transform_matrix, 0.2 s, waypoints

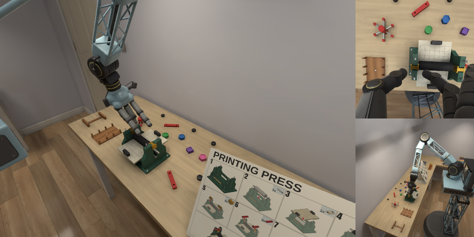R 561 83 175, 17 -2 -98, -14 -99 0, 37, tips 0 -31 176, 30 124 158, 0 29 178, -30 123 158. Base. Camera 148 -519 640, 66 50 -56, 58 -81 -3
matrix: 0.975 -0.140 0.172 0.561 -0.138 -0.990 -0.020 0.083 0.173 -0.004 -0.985 0.175; gripper: 0.037; thumb: 0.000 -0.031 0.176; index: 0.030 0.124 0.158; middle: 0.000 0.029 0.178; ring: -0.030 0.123 0.158
base: 0.000 0.000 0.000

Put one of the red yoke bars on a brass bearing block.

matrix: 0.976 -0.142 0.166 0.561 -0.140 -0.990 -0.022 0.082 0.168 -0.001 -0.986 0.176; thumb: 0.000 -0.031 0.175; ring: -0.030 0.124 0.157
